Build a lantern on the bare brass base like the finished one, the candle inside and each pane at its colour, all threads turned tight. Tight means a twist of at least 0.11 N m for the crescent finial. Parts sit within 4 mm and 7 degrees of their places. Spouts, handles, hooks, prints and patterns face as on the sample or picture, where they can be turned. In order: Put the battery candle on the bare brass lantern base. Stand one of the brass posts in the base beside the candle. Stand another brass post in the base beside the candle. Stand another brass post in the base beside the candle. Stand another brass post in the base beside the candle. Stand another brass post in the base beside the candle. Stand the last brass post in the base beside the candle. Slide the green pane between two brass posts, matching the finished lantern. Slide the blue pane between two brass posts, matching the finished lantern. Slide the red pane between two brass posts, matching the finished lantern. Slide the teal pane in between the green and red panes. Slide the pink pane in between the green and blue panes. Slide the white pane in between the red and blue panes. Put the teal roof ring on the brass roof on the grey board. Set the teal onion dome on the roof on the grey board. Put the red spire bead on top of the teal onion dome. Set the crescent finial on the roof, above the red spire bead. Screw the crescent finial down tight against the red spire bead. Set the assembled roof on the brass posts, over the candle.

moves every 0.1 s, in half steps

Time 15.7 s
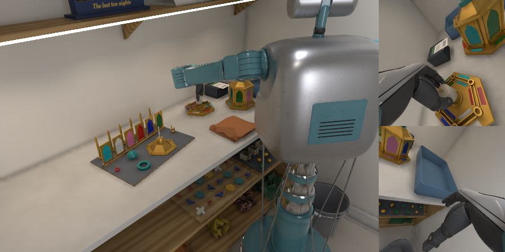C530 R662648584500600500493500600096t515488623i521606624m504606625e696644512 L502663620498600499469499405031t516478624i521431625m504432625e484597529

L500510500
L498522500
L498526500
L498524500
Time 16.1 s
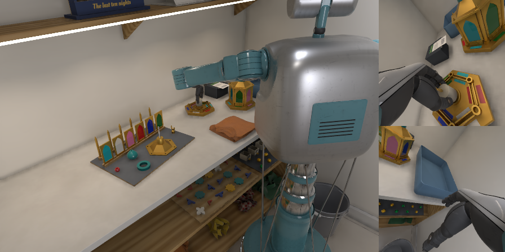C530 R662648584500600500493500600096t515488623i521606624m504606625e696644512 L502667620498600499469499405031t516478624i521431625m504432625e485599529

L500520500
L500514500
L500508500
hold
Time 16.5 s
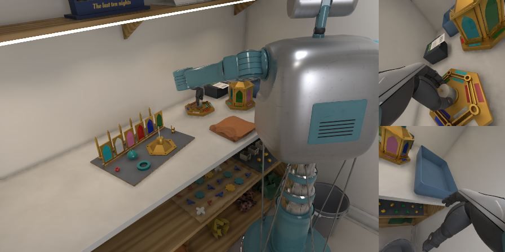C530 R662648584500600500493500600096t515488623i521606624m504606625e696644512 L502669620498600499469499405031t516478624i521431625m504432625e485601529

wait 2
Lt500494499i500504499m500502499
Lt500499500i500501500m500501500
Lt500501500i500499500m500499500
Lt500502500i500498500m500498500
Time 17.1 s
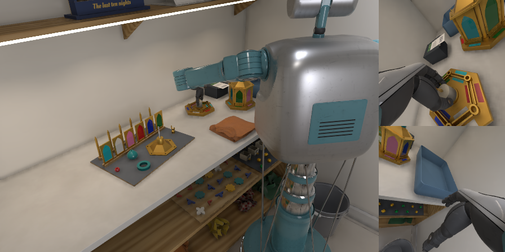C530 R662648584500600500493500600096t515488623i521606624m504606625e696644512 L502669620498600499469499405033t515479625i522431626m504431625e486601529

Lt500502500i500497500m500497500
Lt500503500i500497500m500497500
Lt500503500i500495500m500495500
Lt500502500
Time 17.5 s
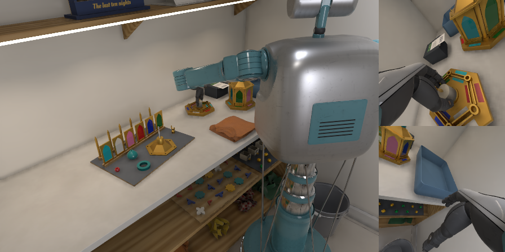C530 R662648584500600500493500600096t515488623i521606624m504606625e696644512 L502669620498600499469499405039t515481625i522427626m504428625e486601529

Lm500497500
hold
hold
Lt500499500
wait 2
L500488500
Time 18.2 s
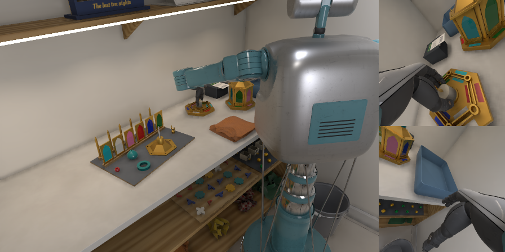C530 R662648584500600500493500600096t515488623i521606624m504606625e696644512 L502669620498600499469499405043t515482625i522424626m504425625e486601529

L500472500e492480499
L500454500
L500444500
L500452500
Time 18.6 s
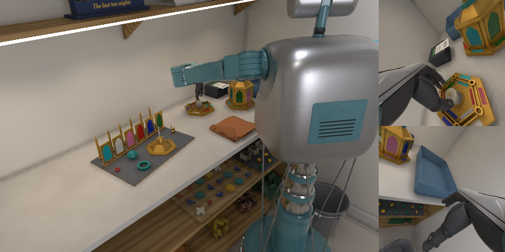C530 R662648584500600500493500600096t515488623i521606624m504606625e696644512 L502659620498600500469499405043t515482625i522424626m504425625e483596528

L502468500
L500486500
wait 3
L500500500
hold
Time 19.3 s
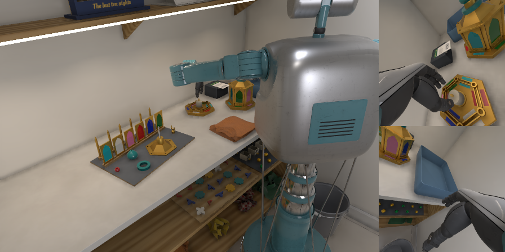C530 R662648584500600500493500600096t515488623i521606624m504606625e696644512 L502656620498600499469499405043t515482625i522424626m504425625e483594528

Lt500504501i499496501m500504498
Lt499513501i497486501m501517488
Lt500523500i495476500m502530468
Lt500525498i495475497m502526458
Lt500519497m502515466
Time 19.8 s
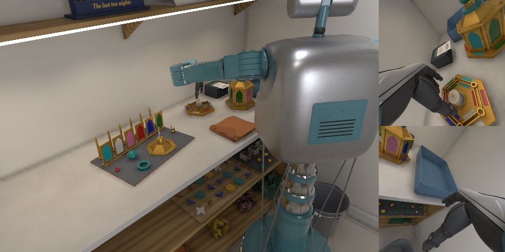C530 R662648584500600500493500600096t515488623i521606624m504606625e696644512 L502656620498600499469499405056t515498626i518405627m505448605e483594528

hold
Lm500502493
Lm500500495
Lm500500496
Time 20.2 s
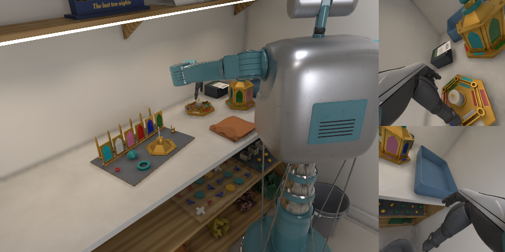C530 R662648584500600500493500600096t515488623i521606624m504606625e696644512 L502656620498600499469499405069t515512623i516398625m506457577e483594528

hold
L500498500t500491502i499503501
L496486497500498500500t500486501i499509500
L489472492500494500500t500484501i499511500
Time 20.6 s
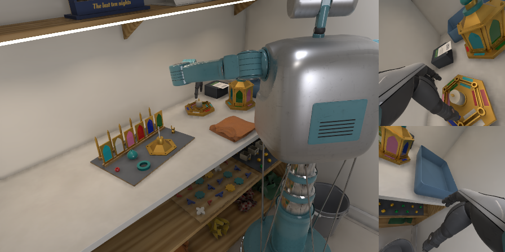C530 R662648584500600500493500600096t515488623i521606624m504606625e696644512 L501655619498600499470499405056t515502624i515405626m506457575e482594528

L469458478502490500500t500488500i500510499
L448448463502486500500t500488500i500509500
L432450451502484498500t500487500i500512500
L423460443502482498500t500487500i500513500
